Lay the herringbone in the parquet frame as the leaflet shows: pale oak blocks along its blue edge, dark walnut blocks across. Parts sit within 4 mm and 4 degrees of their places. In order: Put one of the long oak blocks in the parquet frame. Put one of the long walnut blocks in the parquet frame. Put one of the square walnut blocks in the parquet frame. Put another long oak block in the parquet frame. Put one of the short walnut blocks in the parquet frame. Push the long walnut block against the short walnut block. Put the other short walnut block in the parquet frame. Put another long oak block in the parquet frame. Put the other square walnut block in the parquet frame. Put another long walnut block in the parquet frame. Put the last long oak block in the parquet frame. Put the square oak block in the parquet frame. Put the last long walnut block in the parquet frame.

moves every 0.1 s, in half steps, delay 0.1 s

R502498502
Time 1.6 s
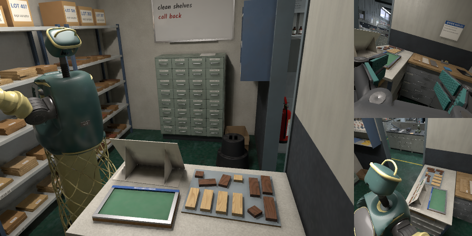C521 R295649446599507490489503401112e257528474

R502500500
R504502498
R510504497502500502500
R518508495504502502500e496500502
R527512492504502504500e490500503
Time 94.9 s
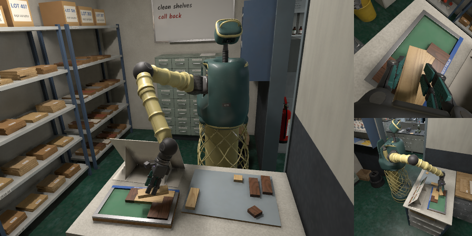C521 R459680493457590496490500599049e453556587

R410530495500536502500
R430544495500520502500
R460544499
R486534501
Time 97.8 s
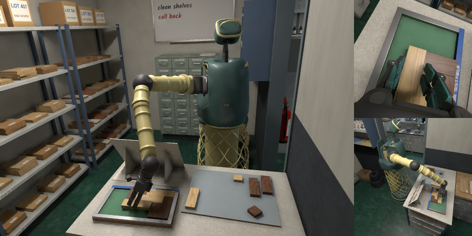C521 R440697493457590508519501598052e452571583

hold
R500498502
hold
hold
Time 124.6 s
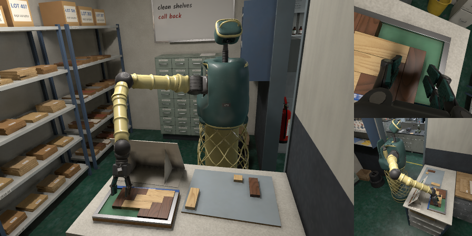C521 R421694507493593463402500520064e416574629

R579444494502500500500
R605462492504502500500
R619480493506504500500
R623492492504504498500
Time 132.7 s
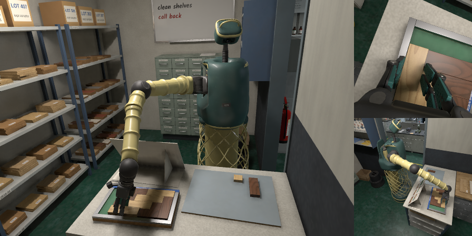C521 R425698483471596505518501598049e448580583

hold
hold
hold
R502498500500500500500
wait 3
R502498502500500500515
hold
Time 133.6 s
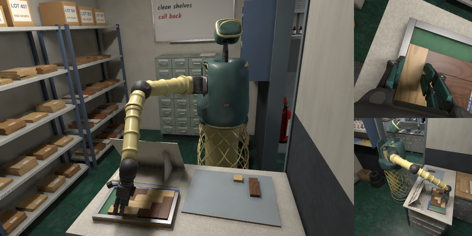C521 R425698483471596504518501598049e448580583

hold
hold
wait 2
R506484502502500498500
R512466505
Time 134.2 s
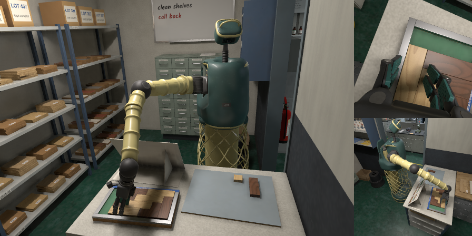C521 R425698483471596505518501598064e448580583

R525442508
R543428515502498500500
R574434524502486502500
R602452534502474502500
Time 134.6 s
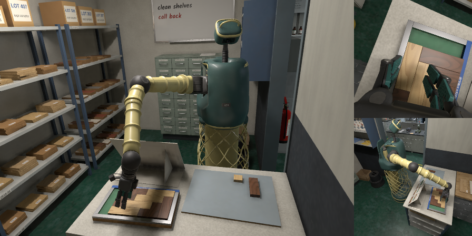C521 R430687485472596505518500598064e447571586

R615474539500466504500
R619490541500464504500
R621498542502466502500
R621500542502466502500
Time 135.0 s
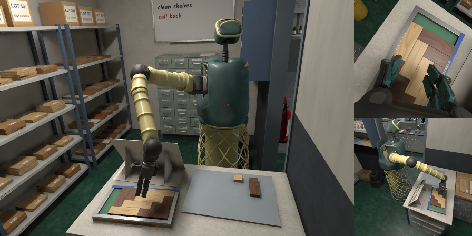C521 R454680493468595497494501600064e449557591

R623500542502466502500
R623498542500466502500
R623498542500464502500
R621498542500464502500
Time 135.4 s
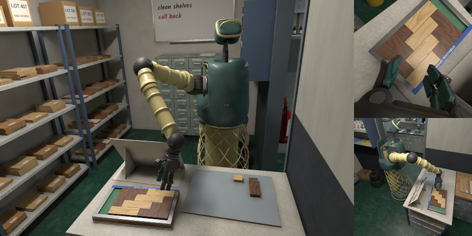C521 R480680503468594489468500595064e455548590

R621500540500466500500
R621500542500466502500
R621498542500466502500
R623498542498466500500
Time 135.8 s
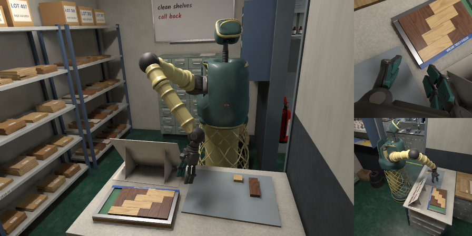C521 R507680512470593480444500583064e465542586

R621498542498466500500
R619498541498466502500
R621500542498466502500
R623500542498464500500
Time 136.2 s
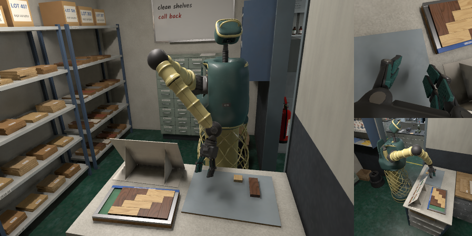C521 R533680521475592471424500565064e478538580

R621500542498464500500
R619500541498466500500
R619510541498466500500
R615522539498468500500
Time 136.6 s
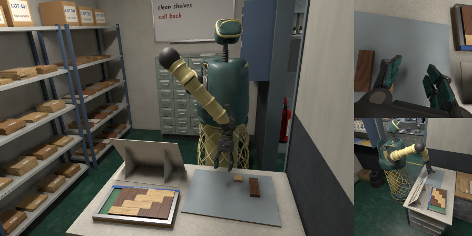C521 R560680531483591463410500543064e494537574

R592544531498478500500
R563558521
R531556510
R510542505
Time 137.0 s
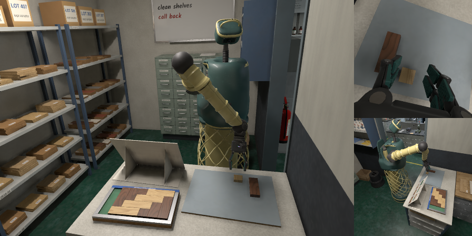C521 R580688538488591460404500528064e510544565

R502520502
hold
hold
hold
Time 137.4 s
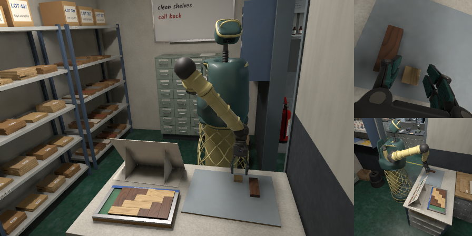C521 R582694538489591460404500528064e511549563

hold
hold
R498500500
hold
hold
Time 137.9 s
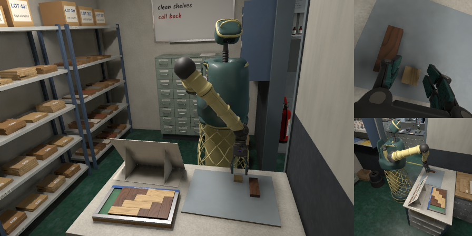C521 R581694538489591460404500528064e511549563

hold
R500508502500498500500
R498518504
R498524504500498502500
R498526504
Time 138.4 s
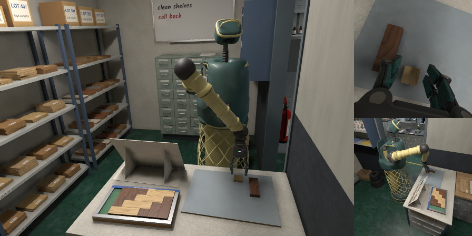C521 R581696539489591460404500527064e511550562

R500524504
R500520502
R500512500
R500506500
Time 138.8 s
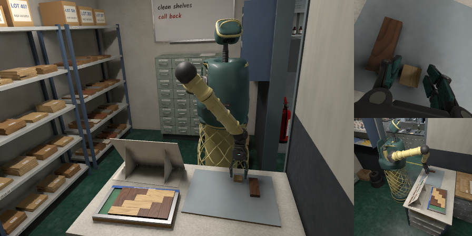C521 R581701539489591460403500526064e512555560

hold
hold
R500500502500500500475
hold
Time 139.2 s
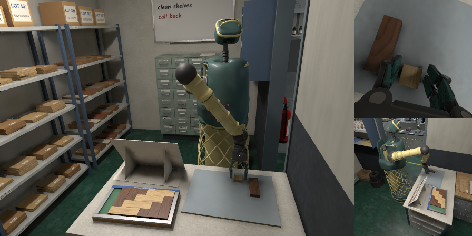C521 R581702539489591460403500526064e512556560

hold
hold
hold
hold
R502484500
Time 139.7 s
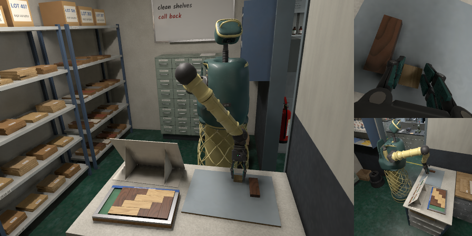C521 R580702539489591460403500526048e512556560

R500464498
R492440495e488444525
R481422488500502500500e477428536
R458414475500508500500
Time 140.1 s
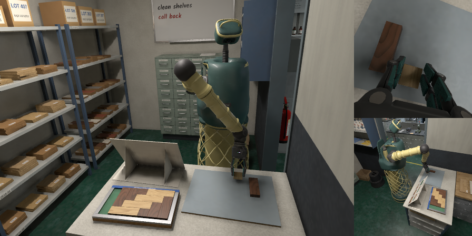C521 R580695539489591459403500526048e511549563

R431422458500514500500
R410448445500522500500
R398476440500530500500
R392492439500532502500
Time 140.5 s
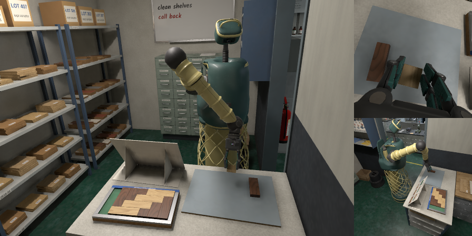C521 R566679530485591461407500536048e498536572

R390498443500530502500
R385498451500530502500
R383498459500532502500
R380500467500532502500
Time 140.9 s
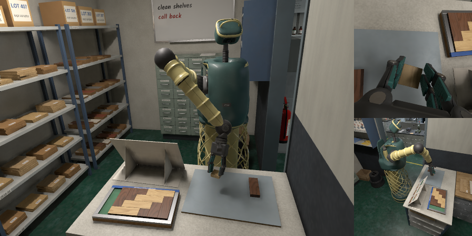C521 R542678518476591466418500557048e484537577

R380500473500530502500
R379498479500530500500
R377498484498532500500
R376500492498532502500
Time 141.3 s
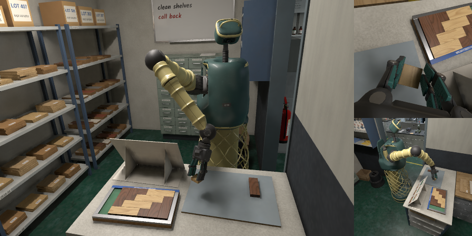C521 R515678511469591473434500575048e470539584

R378500496500530502500
R378498500500530502500
R377496506500530502500
R377498512500532502500e455506537
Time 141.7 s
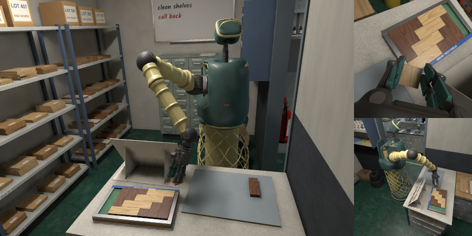C521 R487678510463591480453500588048e458542591

R378498515500532500500e457508535
R378498517500530500500
R378498521500530502500
R378500523500530502500
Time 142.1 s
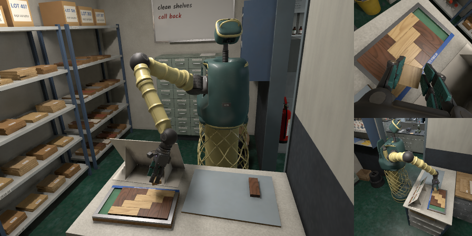C521 R460678513460591490475500597048e447544600

R380498519500530502500
R380498521500532502500
R380498521500532502500
R380508521500530502500
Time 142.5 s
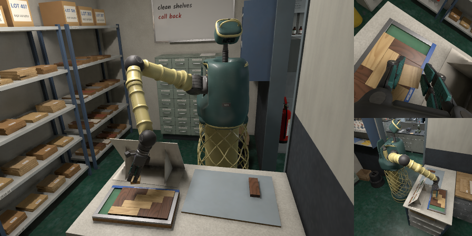C521 R433678518458591500499500600048e438548608

R386520519500528502500
R411540515500518502500
R439556511
R469552506500500502500
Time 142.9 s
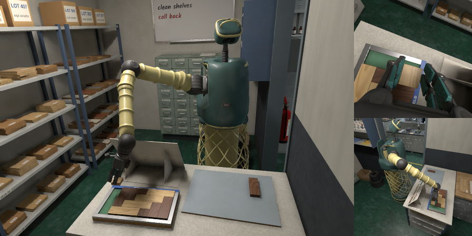C521 R408683522459591508519500598048e432556611

R492536501
R504518500
hold
hold
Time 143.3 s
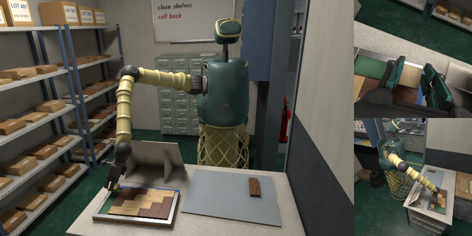C521 R404692522458590508519500598048e431561609

hold
hold
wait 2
R504498500
hold
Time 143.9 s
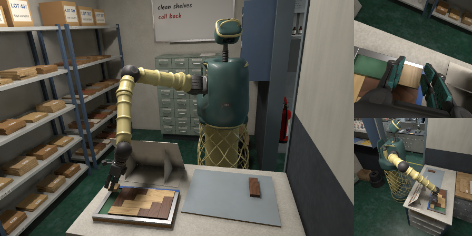C521 R404692522458590508519500598048e431561609

hold
hold
R506504504
R510512507500502498500
R508516507
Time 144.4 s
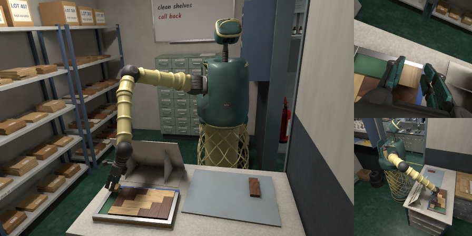C521 R405692523458591508519500598048e431561609

R504514502
R506508498
R508502499
R512500499
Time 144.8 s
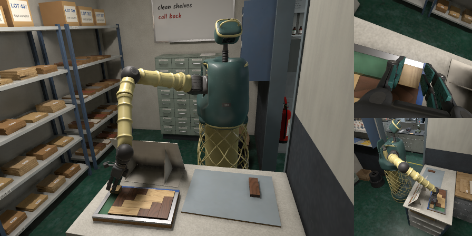C521 R406695523459591509520499598048e431563608

R512500499
R508502499
R506506498
R506508498
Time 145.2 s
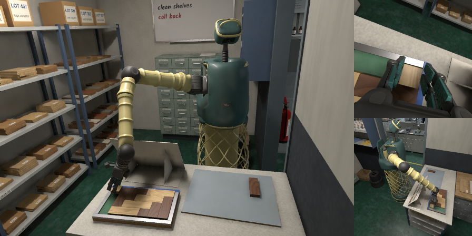C521 R407696523458591509520500598048e432563607

R506508500
R508508503
R508508505
R509506509
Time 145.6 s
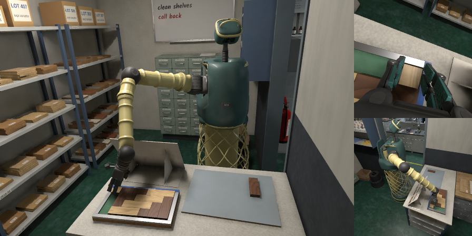C521 R407698523458591509519500598048e432564606

R509502511
R509500509
hold
hold
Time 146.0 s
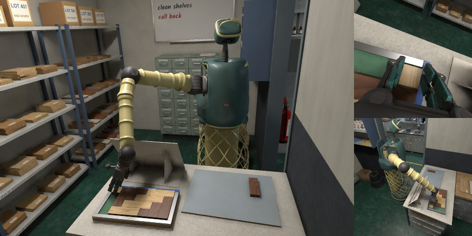C521 R407699525458590508519500598048e432563607

R502496500500500500500
hold
R504498500
hold
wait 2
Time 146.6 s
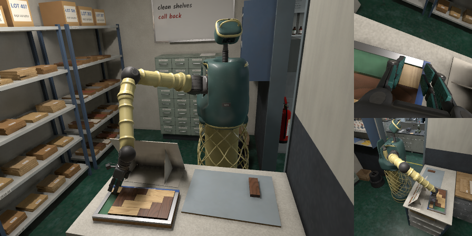C521 R407699525458590508519500598048e432563607

R502498500
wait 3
R502498500500500500516
hold
hold
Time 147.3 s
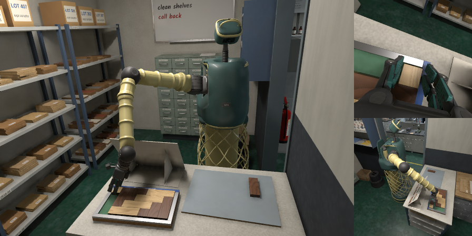C521 R407699524458590508519500598063e432564607

hold
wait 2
R506482502500502498500
R512464503
R524442498
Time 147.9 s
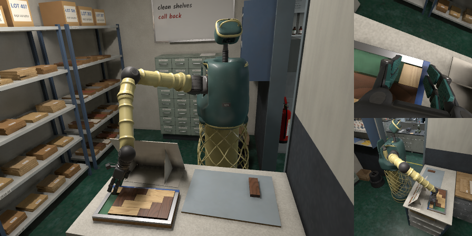C521 R408698525459591508520500598064e431563608

R543428493500498500500
R573432486502488500500
R602448480502478500500
R618470475500472502500
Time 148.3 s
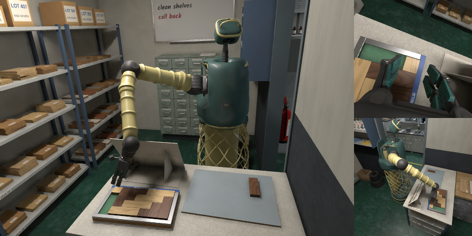C521 R417684523459591507516500599064e433554611

R622488473500470502500
R624498476502470500500
R624500476500470498500
R624500478500470500500
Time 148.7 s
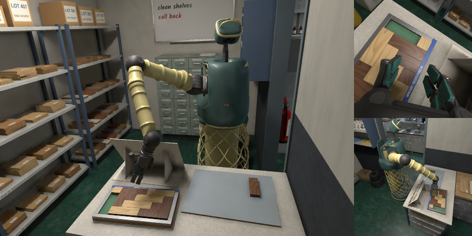C521 R444680518457590498494500600064e442547604

R626498480500470500500
R628500482500470498500
R626500484500470500500
R624498486500470500500
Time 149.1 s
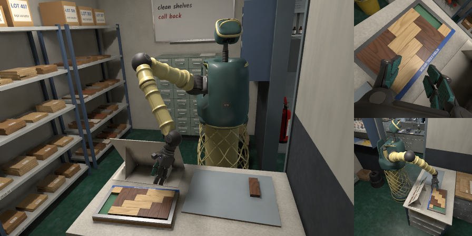C521 R471680513459590488471500596064e453543595

R625498488500470498500
R627500490500468498500
R627500492498470500500
R627500496498470500500
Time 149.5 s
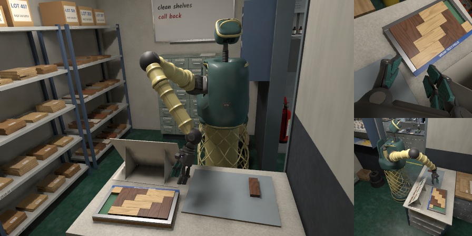C521 R499680511463590479449499586064e466541585

R627498498500470500500
R626498502500470498500
R626500506500470498500
R626500508500468500500
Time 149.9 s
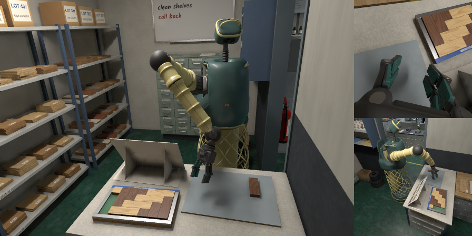C521 R527680510468590470431500572064e481540577

R626498510500468500500
R625498512498470498500
R625500514498470498500
R625500516500470500500
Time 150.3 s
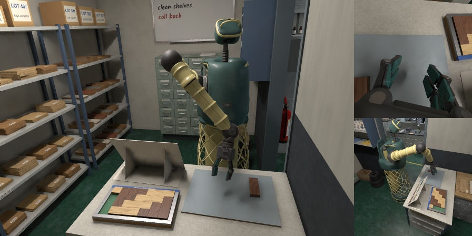C521 R555680512476590463416500554064e496540571

R625502516500470500500
R625510516500470498500
R617522515498472498500
R591542511498480498500
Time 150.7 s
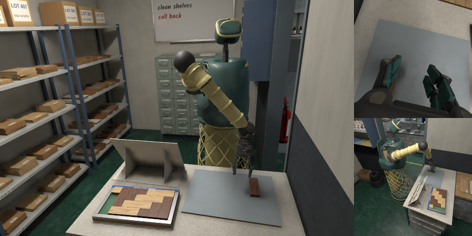C521 R582681516485590459406499534064e513542566

R564558507e560542475
R534554503500498500500e542540479
R512540501e517532485
R500520502e503518492
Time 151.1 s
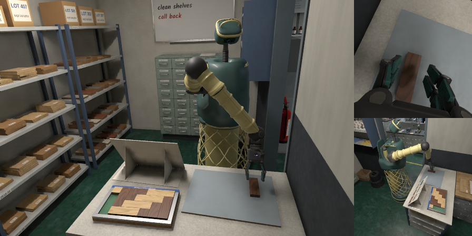C521 R597692518488590457403499525064e526550560

Re498504498
R498500500
hold
hold
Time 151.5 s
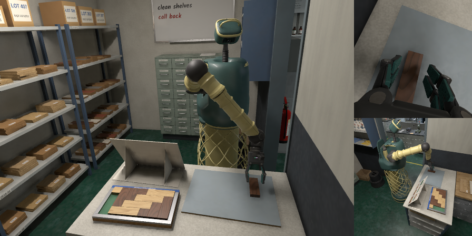C521 R597695518489590457403500525064e527552559

hold
hold
R498500502
hold
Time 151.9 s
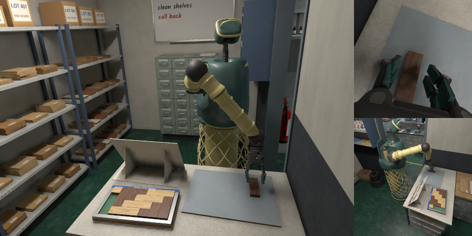C521 R597695518489590457403500525065e526552559

hold
hold
R502506502
R502514502
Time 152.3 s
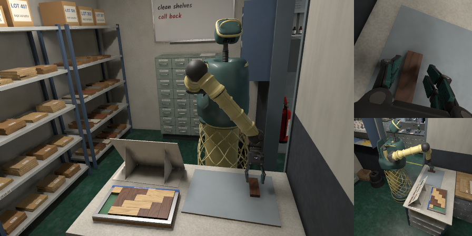C521 R597695518489590457403500525064e526552559

R502520502
R502524504500498500500
R500522504
R500516500
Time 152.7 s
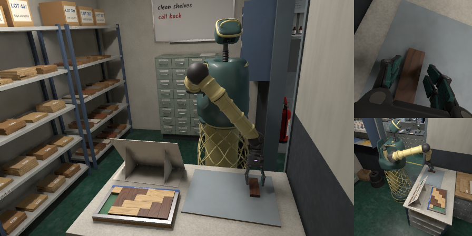C521 R597700519489590457403500524064e527556558

R500510500
hold
R500502500
R500500500500500500475
